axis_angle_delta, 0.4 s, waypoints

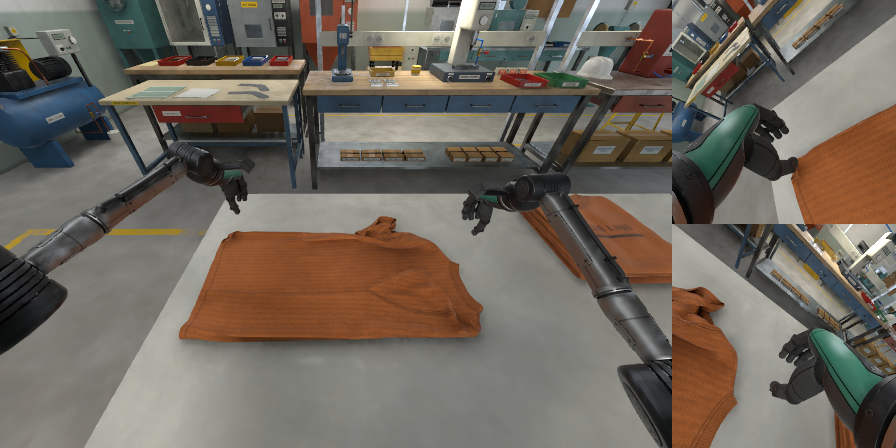R 646 -357 115, 8 1 -100, 100 -1 8, 40, tips 15 19 124, 21 74 125, 4 74 125, -13 75 122, -28 77 109. L 709 267 134, 5 -1 -100, -100 0 -5, 40, tips 15 -19 124, 21 -75 125, 4 -74 125, -13 -75 122, -28 -77 109. Base. Head 0 36. Camera 124 0 553, 76 0 -65, 0 -100 0

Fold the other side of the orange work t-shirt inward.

right position: 0.0 0.0 0.1; gripper: 4.0; thumb: 0.0 -0.1 0.0; index: 0.0 0.1 0.0; middle: 0.0 0.0 0.0; ring: 0.0 0.0 0.0
left position: -0.1 0.0 0.2; gripper: 4.0; thumb: 0.0 0.0 0.0; index: 0.0 0.0 0.0; middle: 0.0 -0.1 0.0; ring: 0.0 0.0 0.0; little: 0.0 0.0 0.0
base: 0.0 0.0 0.0
head: -0.1 0.0
